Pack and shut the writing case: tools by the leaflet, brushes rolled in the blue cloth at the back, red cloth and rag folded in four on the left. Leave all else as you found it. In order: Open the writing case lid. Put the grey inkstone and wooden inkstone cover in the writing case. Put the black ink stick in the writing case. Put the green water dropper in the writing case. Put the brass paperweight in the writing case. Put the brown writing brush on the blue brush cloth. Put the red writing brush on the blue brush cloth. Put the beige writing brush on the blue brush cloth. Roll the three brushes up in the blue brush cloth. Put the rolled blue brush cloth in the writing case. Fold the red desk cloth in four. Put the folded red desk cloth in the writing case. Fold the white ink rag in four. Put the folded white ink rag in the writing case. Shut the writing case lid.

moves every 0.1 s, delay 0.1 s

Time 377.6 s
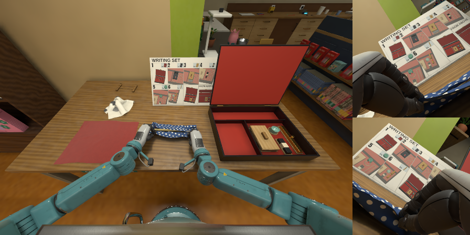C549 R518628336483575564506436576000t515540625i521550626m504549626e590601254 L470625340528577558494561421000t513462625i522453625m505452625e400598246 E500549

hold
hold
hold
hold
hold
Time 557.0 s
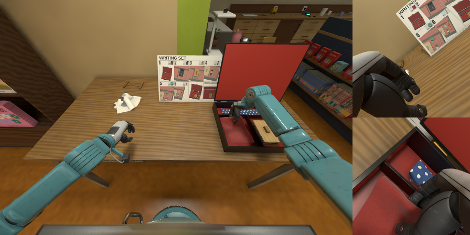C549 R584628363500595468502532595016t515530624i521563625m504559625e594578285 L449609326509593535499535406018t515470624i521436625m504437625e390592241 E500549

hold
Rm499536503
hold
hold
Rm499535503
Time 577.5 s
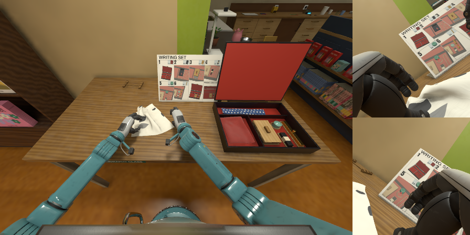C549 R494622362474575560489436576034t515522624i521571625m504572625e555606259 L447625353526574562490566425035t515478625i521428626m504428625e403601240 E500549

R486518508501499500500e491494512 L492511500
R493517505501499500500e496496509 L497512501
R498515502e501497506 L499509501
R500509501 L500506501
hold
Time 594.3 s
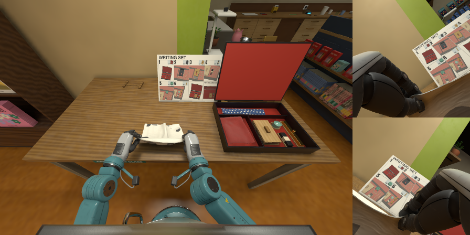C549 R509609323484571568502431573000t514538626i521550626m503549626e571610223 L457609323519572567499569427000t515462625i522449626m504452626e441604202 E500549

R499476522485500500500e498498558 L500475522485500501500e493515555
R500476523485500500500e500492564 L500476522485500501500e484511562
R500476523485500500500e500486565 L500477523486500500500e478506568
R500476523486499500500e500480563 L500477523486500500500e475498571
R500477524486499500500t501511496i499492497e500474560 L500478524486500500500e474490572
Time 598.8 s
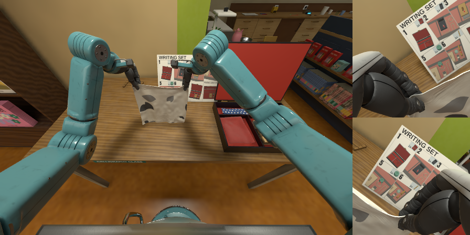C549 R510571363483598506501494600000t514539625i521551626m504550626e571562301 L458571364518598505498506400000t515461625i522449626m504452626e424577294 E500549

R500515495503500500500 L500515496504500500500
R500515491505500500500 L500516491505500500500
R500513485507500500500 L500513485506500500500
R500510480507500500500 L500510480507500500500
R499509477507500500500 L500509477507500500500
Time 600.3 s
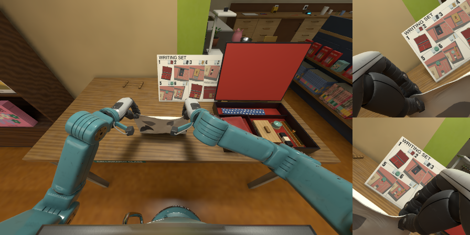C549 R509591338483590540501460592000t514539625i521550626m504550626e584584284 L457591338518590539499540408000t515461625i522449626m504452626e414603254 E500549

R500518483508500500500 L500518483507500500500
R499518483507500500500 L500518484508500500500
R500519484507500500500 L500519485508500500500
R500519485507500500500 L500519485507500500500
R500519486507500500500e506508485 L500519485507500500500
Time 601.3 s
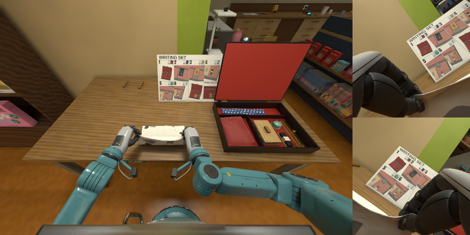C549 R509608323483578560501439580000t514539626i521550625m504549626e590595267 L457609324518578560499561421000t515461625i522449626m504452626e415605215 E500549

L499502499
R500500500
hold
hold
hold
R498500505496500500500 L498499504496500500500
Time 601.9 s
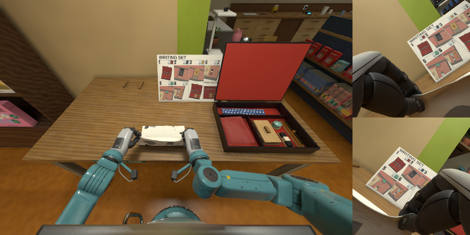C549 R509609323483578561501439579000t514539626i521550625m504549626e590596266 L457609324518577561499562421000t515461625i522449626m504452626e415604213 E500549

R496499509492500500500 L497499508492500500500
R494498513489500500500 L495499512489500500500
R495499515487500500500 L495499514486500500500
R496499517485500500500 L495499516484500500500
R497499518484500500500 L497499518484500500500
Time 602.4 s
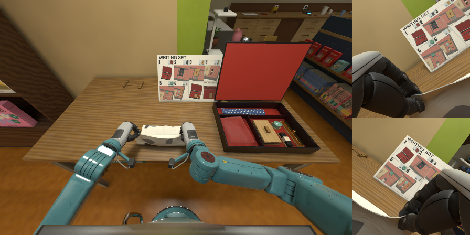C549 R507609328483587546502453588000t514539626i521550626m504550626e587594271 L455609329518587546499546411000t515461625i522449626m504452626e411605225 E500549

R498500519483500500500e492488520 L498500519484500501500
R500502520483500500500 L499502519483500501500
R500504520483500500500t501511497 L500504520483500500500
R500506520483500500500 L501506521483500500500
R500507520484500500500 L500507520483500500500
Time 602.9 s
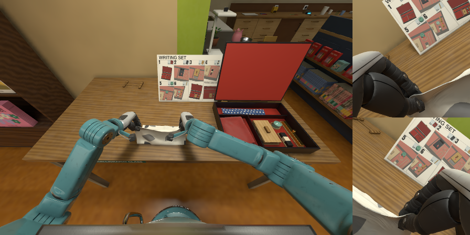C549 R506611337483597517502483598000t514539625i521550626m504550626e582589280 L454611338518597517499518402000t515461625i522449626m504452626e411603249 E500549

R500509519484500501500t501510497 L500509519484500500500
R500512518484500501500 L500511519484500500500
R501514518484500500500 L500513518484500500500
R500515517485500500500 L500515517485500500500
R500516516486500500500t501511497 L500517516486500500500
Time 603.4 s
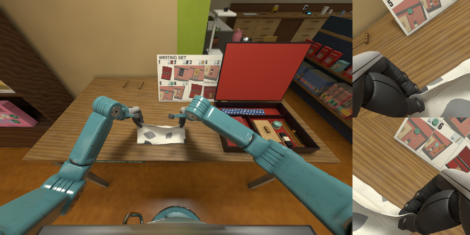C549 R507617346483598488501513599000t514539625i521551626m504550626e575584287 L454617346517598487499487401000t515461625i522449626m504452626e416598268 E500549

R500516513489500500500t501510497 L500517514489500500500
R500516510492500501500 L500515511492500500500t501488497i499506498m500504498
R501513508494500501500 L500512508494500501500t500489497i499505498
R501510506496500500500 L500510505496500501500t500490497
R500505503 L500506503498500500500
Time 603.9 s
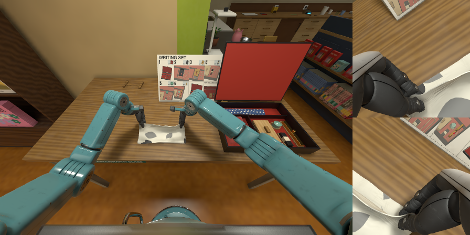C549 R507625352482594471501530595000t514539625i521551626m504550626e568581291 L455625352517594470499470405000t515461625i521449626m504451626e421593278 E500549

hold
R500500500
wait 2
R500501500
R501504502498500500500 L499504502499500500500
R502508505497500500500 L499508504498500500500
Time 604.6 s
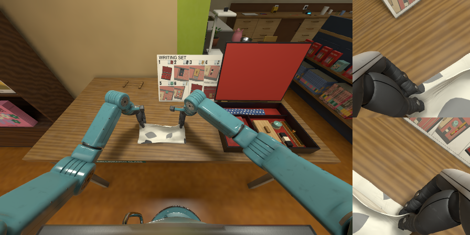C549 R507626352482594470501530595000t514539625i521551626m504550626e567581292 L455626352517594469499469405000t515461625i521449626m504451626e422592278 E500549

R501510506497500500500 L499510506497500500500
R500510505497500500500 L499510506497500500500
R500510505497500500500 L500510505497500500500
R501510505497500500500 L500510505497500500500
hold
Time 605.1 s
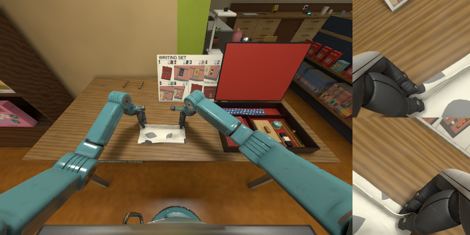C549 R507631354482592465501536593000t514539625i521551626m504550626e564580293 L454631355517592464499464407000t515461625i521449626m504451626e423591281 E500549

R500502501 L500502501
hold
hold
hold
R500500500502500500500 L500499500502500500500
R500499500504500500500t501505498i500497499m500501499 L500498501504500500500t501495498i500501499m500499499
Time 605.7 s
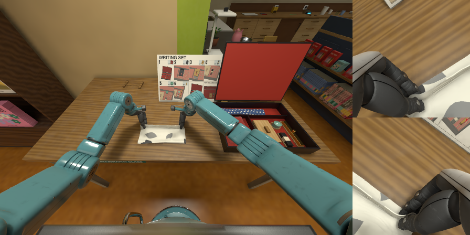C549 R507632355482591463501537593000t514539625i521551626m504550626e562579293 L454632355517591463499463407000t515461625i521449626m504451626e424590282 E500549

R500498501505500500500t501497499i500506501m500508500 L500498501504500500500t500503499i500494500m500491500
R500498501504500500500t501492499i500514501m500513500e507500500 L500499501504500500500t500508499i500489500m500487499
R500499500502500500500t501491499i500516501m500512500 L500499501503500500500t500510500i500489500m500487500
R500499500501500500500t500493500i500508499m500507500 Lt500507500m500492500
R500500500t500497500 Li500497500m500497500
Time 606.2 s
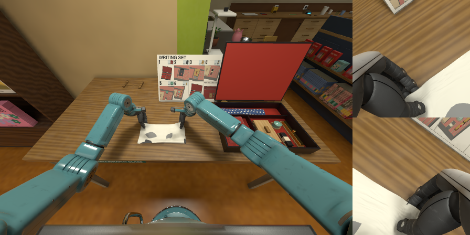C549 R507631356482594470501531595013t515533624i521562627m504561626e565580293 L454631356517594469499469405012t515467624i521439625m504440625e423591280 E500549

hold
hold
hold
R500500502503500500500 L500500501503500500500
R499500504507500500500 L500500503507500500500
R499499505511500500500 L500500505511500500500
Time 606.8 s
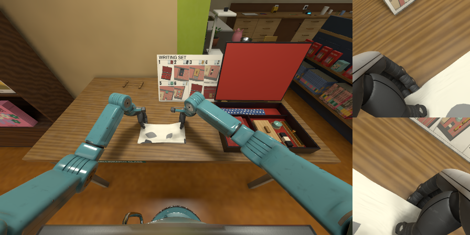C549 R507631356482594471501529596018t515530624i521564625m504563626e566580292 L454631356517594471499471404018t515470624i521436626m504437625e423592280 E500549

R500499507514500500500 L501500507514500500500
R500499508515500500500 L501500508515500500500
R500500508515500500500 L501499508515500500500
R500500509515500499500 L500499509515500499500
R500500509515500499500 L500500509515500499500
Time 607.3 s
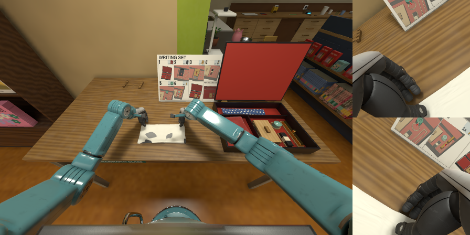C549 R507631361482598495501506600018t515530624i521564625m504564626e569584289 L455631361517598494499494400018t515470624i521436626m504437625e421596273 E500549

R500498508515500500500 L500499508515500500500
R500497506514500500500 L500497506515500500500
R500493504513500500500 L500493505513500500500
R500491503510500500500 L500491503510500500500
R500491502507500500500 L500492502507500500500e496501495
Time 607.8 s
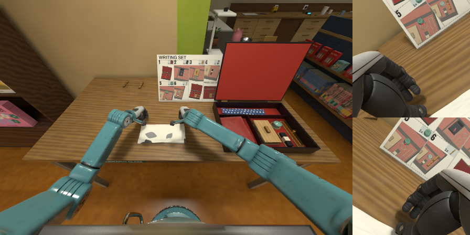C549 R507629365483596520501480598018t515530624i521564625m504564626e572588285 L455630366518596520499520402018t515470624i521436626m504437625e420600265 E500549

R500494501504500500500 L500494501504500500500
R500497500502500500500
hold
hold
hold
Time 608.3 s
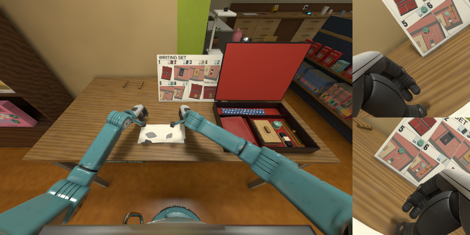C549 R507627366483595527501472596018t515530624i521564625m504564626e573589283 L455627366518595527499527404018t515470624i521436626m504437625e419601264 E500549

R499497497503499500500t500495500i500505500m500505500 L501497497504500500500t500506500i500495500m500495500
R498494494507498501500t500492500i500508500m500508500 L502493494507501500500t500509500i500492500m500491500
R497492489511497501500e510506491 L503491489511502500500
R496492486513496500500 L504492485513503499500m500496500
R496495482513496500500t500498500 L504495482514503499500
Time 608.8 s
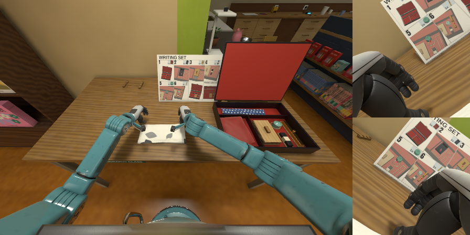C549 R506624363481591538498461592033t515523624i521571625m504571626e575590281 L456624364518591537497539408034t515478624i521429626m504428625e418603259 E500549

R497498481513496501500 L503498481513503499500
R496501480511496501500 L504502480511503499500
R497503479510497501500 L504504480510503499500
R497505480510497501500 L503506480510503499500
R498508482511497501500 L502508482510503499500
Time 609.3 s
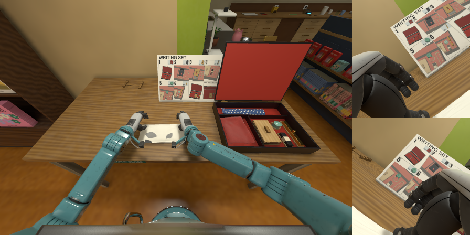C549 R504623353477581555493443582034t515522624i521571625m504571626e580597271 L458624354523581555493557418035t515478624i521429626m504428625e417607243 E500549

R499512488508498500500 L502512488508503499500
R500516494505498500500e500504491 L501515495505502500500
R500514499 L500514499
R501511500 L500511500
R500505500 L500506500
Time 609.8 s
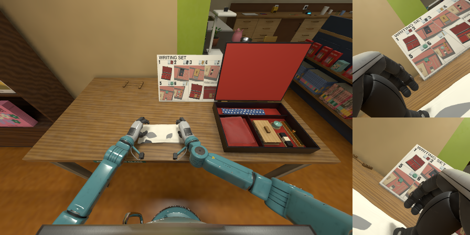C549 R504629350475574562490434575034t515522624i521571625m504571626e580600264 L458630350525574562491566425035t515478624i521429626m504428625e418608235 E500549

hold
hold
R501501498 L503501502500502500500
R503501496t500499500 L505500505500504500500
R505500494t500498500 L508500507500505500500
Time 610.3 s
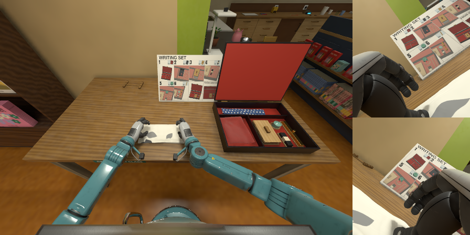C549 R504630349475574562490435575033t515523624i521571625m504571626e580601263 L459631350526574561489566425034t515477624i521429626m504428625e418608236 E500549

R506500493 L509501509500506500500
R506500492 L511501509500507500500t500502501
R507501491500499500500 L511501509500507500500
R507501490 L512500509500507500500
R506500490t499497501 L512501509500507500500
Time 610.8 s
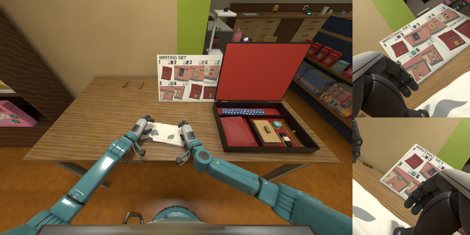C549 R507630345474574562490435575034t516523624i521571625m504571626e584601260 L465631355533574558481566427033t515477625i521429626m504428625e412605245 E500549

R506500490 L512501509500507500500t500503500
R506501490 L512501508500507499500
R506501490500499500500 L513501508500507499500
R505501490 L513501507500507500500
R505501490e508498495 L513501507500507500500t500504500
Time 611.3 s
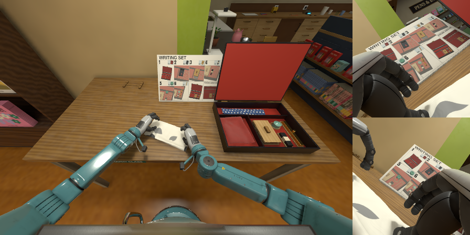C549 R510630339474574561489435575034t515523625i521571625m504571626e588601256 L472631359541574553472566430034t515477624i521429626m504428625e408600256 E500549

R505501490e508498496 L514501507500506500500
R504501489500499500500t499496500 L514501507500506500500
R503501489 L514501506500506500500
R503501489 L513501506500506500500
R502500491 L512501505500505500500t500504501
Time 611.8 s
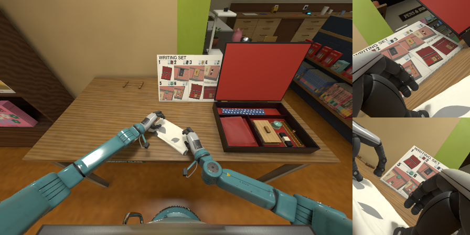C549 R512630333473574561489434575034t515523624i521571625m504571626e592600253 L479630362546574549464566434035t515478624i521429626m504428625e407594266 E500549

R502501493 L509501504500504500500
R501501495500499500500t500496500 L507501502500503500500
R501501497 L504501501
hold
hold
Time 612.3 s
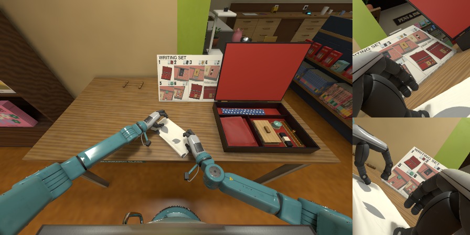C549 R513630330473574561488434575034t515522624i521571625m504571626e594600250 L482630363549574546460566436035t515478624i521429626m504428625e407591272 E500549

Rt499495501
L502502500500501500500
R500500499 L505502501500502500500
R501501497 L508501503500503500500
R501501495 L511501503500504500500
R501501495 L513502504500505500500
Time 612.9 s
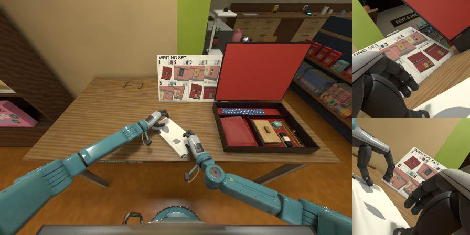C549 R513630330473574561488434574034t515522624i521571625m504571626e594600250 L484630364550574544458566437035t515478624i521429626m504428625e407590274 E500549

R501501494 L515502504500505499500
R501501493500499500500 L516501504500506500500
R500501493 L517501504500506500500
R500501493 L517502504500506500500
R500501493t499495500 L517502503500506500500
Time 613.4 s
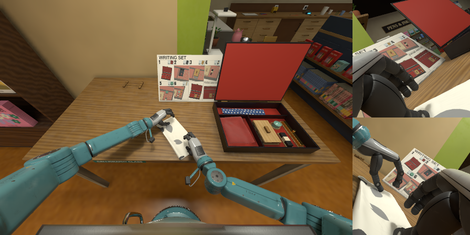C549 R513630326472574561488434574034t515522624i521571625m504571626e596600248 L492630366554574539452566442035t515478624i521429626m504428625e411585282 E500549

R500501493500499500500 L517502502500506500500
R499501493 L517501502500506500500
R499501493 L518501502500506500500
R498501493 L518502501500506500500
R498501493 L518502501500506500500
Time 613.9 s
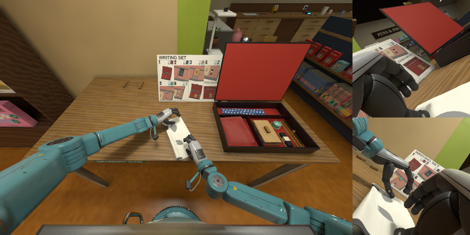C549 R513630323472574561487434574034t515522624i521571625m504571626e596600246 L501630367558574533446566447035t516478624i521429626m504428625e418580289 E500549

R498501493 L518502501500506500500t498503500
R498501493e501500500 L518502500500506500500
R499501493t500494501 L518502500500506500500
R500501493500501500500 L518501499500505499500
R500501493500502500500t501494501 L518501498500505499500
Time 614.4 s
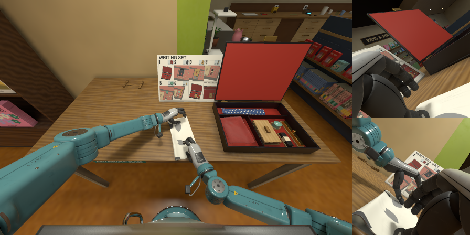C549 R513630319472574561487434574034t514522624i521571625m504571626e597600245 L509630367561574527441565453035t515478624i521429626m504428625e427576294 E500549

R499501493500502500500 L517501496500505500500
R499501493499502500500 L515501493500505500500
R499501492 L511502489500504500500t499503501
R499501492500501500500 L507502486500503500500
R500501494500502500500 L504502486
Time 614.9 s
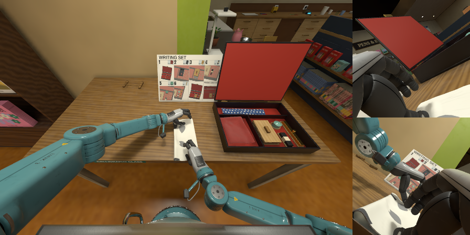C549 R512630315474574562489434575034t515522624i521571625m504571626e596601242 L516630363563575522437565458035t514478624i521429626m504428625e433575296 E500549

R500501495 L503501488
R500501496 L502501490500501499500
Rt500494501
Lt501505500
hold
